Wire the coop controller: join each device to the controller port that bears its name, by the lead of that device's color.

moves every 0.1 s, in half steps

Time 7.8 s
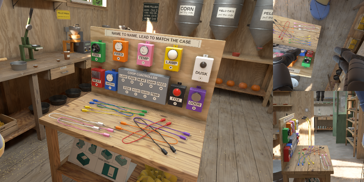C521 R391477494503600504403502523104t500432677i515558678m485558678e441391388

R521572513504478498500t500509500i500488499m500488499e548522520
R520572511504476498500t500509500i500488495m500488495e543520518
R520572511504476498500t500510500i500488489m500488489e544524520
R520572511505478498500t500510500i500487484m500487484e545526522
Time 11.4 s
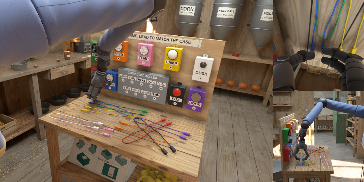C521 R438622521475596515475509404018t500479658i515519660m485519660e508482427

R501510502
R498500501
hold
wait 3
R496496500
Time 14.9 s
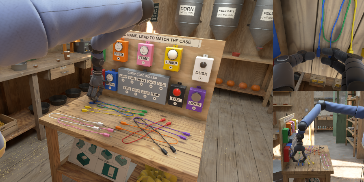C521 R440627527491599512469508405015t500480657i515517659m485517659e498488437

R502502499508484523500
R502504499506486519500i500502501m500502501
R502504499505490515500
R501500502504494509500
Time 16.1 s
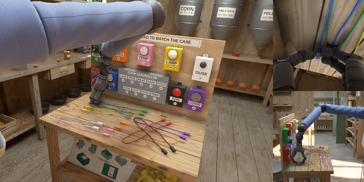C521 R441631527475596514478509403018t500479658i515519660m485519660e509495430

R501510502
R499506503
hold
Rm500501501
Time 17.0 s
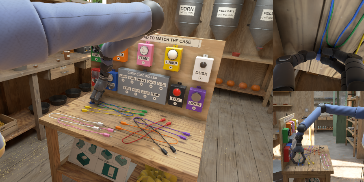C521 R441632528475596513477508403013t500482659i515519660m485516659e508496430

Rt500504500i500495500m500496501
Rt500503499i500501500m500496500
Rt500504500i500501500m500495500
R498510501504498498500t500502498i500497499m500497499
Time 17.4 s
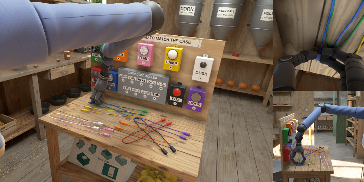C521 R441632528474596514477508403008t500486659i515518660m485514660e509497430

Rt500509494i500490496m500492495
Rt500515489i500484493m500486492
Rt500517488i500484492m500484491
Rt500517488
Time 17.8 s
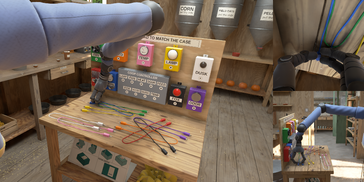C521 R441632528474596514478508403005t500486658i515513658m485514660e509497430

Ri500487494m500483491
Rt500517488
hold
hold
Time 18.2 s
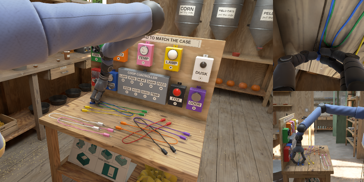C521 R441632528474596514478508403005t500486658i515513658m485514660e509497430

hold
hold
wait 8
R494492492502504499500
R491470484502508499500
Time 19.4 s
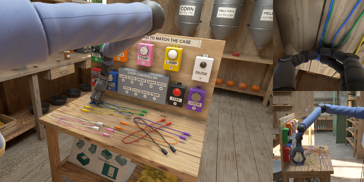C521 R441631527474596514477508403005t500487658i515513658m485514661e509496429

R499450472502516499500t500517489i500488494e523470472
R513436459500530500500t500514492i500491496m500485492
R533438446499548503500
R556448440499560503500t500515490i500489494m500484490
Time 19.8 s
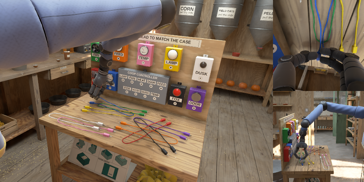C521 R445619519478595520454508411004t500487658i515513659m485515662e518489419

R576464440497568503500t500517488i500487492m500482489e562492422
R584474443495570504500t500518488m500481489e554496425
R583478445497570503500e551502427
R583480445497572503500e545502429
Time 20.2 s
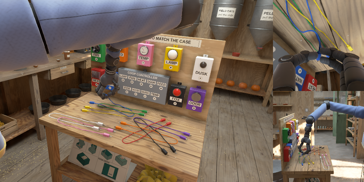C521 R463613506489595528415506447004t500487658i515513659m485515662e532488401

R583480445498572505500e540502432
R585482449500570504500e532502440
R587486459499570503500e527502448
R585490475499570503500e517506468
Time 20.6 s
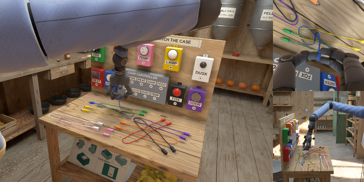C521 R481609497500595531400502493004t500487658i515513659m485515662e540488386

R575498502499560503500e507508490
R560504526499546503500e497510512
R539506538500528500500
R521506532499514498500
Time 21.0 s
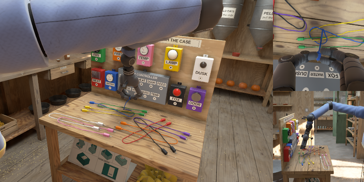C521 R498610500510595529406499535004t500487658i515513659m485515662e539489387

R507502516
Rt500515490i500489494m500483490
Rt500512492i500491495m500485491
hold
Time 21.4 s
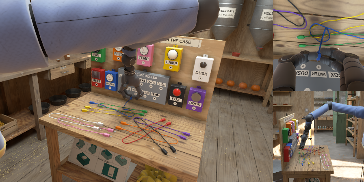C521 R499610502511595528407500537004t500487658i515513659m485515662e539490389

hold
hold
R496498502
hold
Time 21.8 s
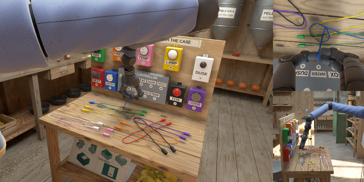C521 R499610502511595528407500537004t500487658i515513659m485515662e539490389

hold
hold
R499496507
R501498517
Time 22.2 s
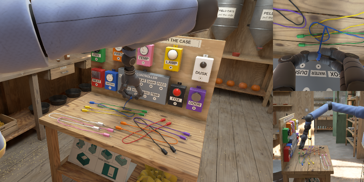C521 R499610503511595529407500537004t500487658i515513659m485515662e538490389

R502498523
R502498525
R502498523500500500500
R500498520
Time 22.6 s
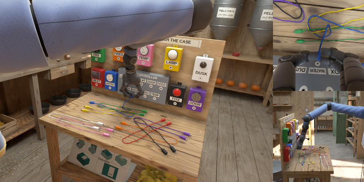C521 R500611509511595528407500537004t500487658i515513659m485515662e537491393

R501496513
R501496508
R501496508
R501498508
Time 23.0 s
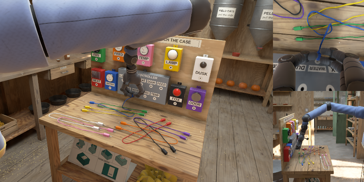C521 R501610511511595528407500537004t500487658i515513659m485515662e536491395

R501498506e495500509
R501496506
Rt500513491i500490494
Rt500515490i500489494m500483490
Rt500517489i500487493m500482489
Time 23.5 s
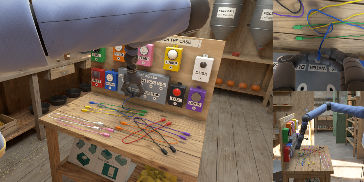C521 R502611512511595528407500537004t500487658i515513659m485515662e535490396

Rt500518488i500486492m500481488
hold
R498498505
R500498509
R500496511
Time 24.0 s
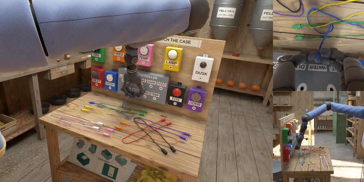C521 R502611512511595528407500537004t500487658i515513659m485515662e535490396

R500496511
R504498514
R505498515
R502498514
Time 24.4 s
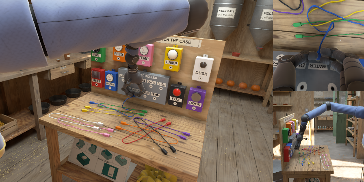C521 R503610514511595528407500537004t500487658i515513659m485515662e534491397

R502498514
R502498514
hold
hold
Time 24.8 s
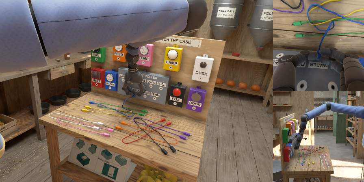C521 R503610515511595528407500537001t500488658i515507655m485515662e534491398

Rt500517488i500494498
hold
R498500505t500508495m500489495
R497498503t500499500i500500499m500499500
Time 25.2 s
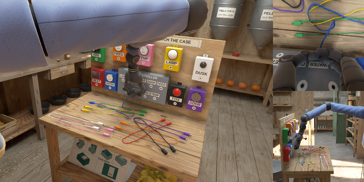C521 R503610515511595528407500536000t500489657i515503654m485516662e534491397

R496496502t500498500i500501499m500501500
Rt500497500i500503500m500503500
Rt500496500i500505500m500505500
Rt500492501i500511503m500510500
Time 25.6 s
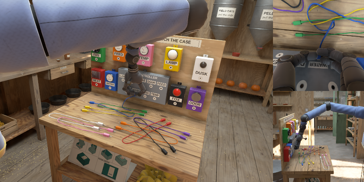C521 R503610515511595528407500537003t500486658i515505653m485516661e534491397

R494492496500498500500t500486502i500519504m500517499
R489488490t500488502i500518505m500517499
R479482479498490501500t500492501i500513504m500509499
R465476470498480501500i500507503m500499500
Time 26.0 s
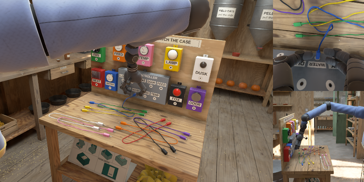C521 R502609514510595529406500535031t500473659i515522658m485531660e535490395

R447474465500466500500t500499499e509482476
R429478464499452498500m500496500e506480480
R414484468500442500500i500501500e503490488
R407490474498438501500e502496495
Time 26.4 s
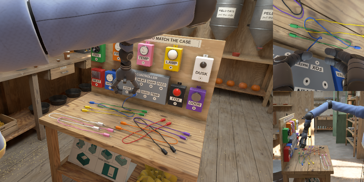C521 R486604505500595530400501499034t500471658i515527660m485529660e537485391

R409496482498436501500m500499500e495498509
R408502491498436501500e486496524
R410508501498436501500
R415512512498436501500
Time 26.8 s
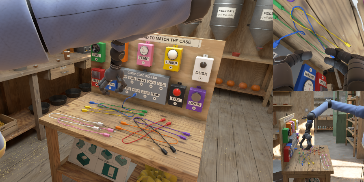C521 R469604502488596526410501457034t500471658i515527660m485528660e533483396

R418520523500434500500
R422526537500434500500
R426534546500436500500e443510583
R430542549500436500500
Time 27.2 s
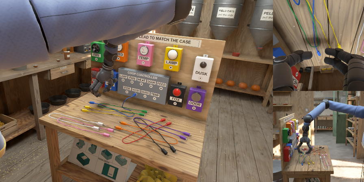C521 R451610509477596516442500419034t500471658i515527660m485528660e523485412

R438548543502442499500
R454554534502454499500
R472550521502468499500
R486540508502482499500
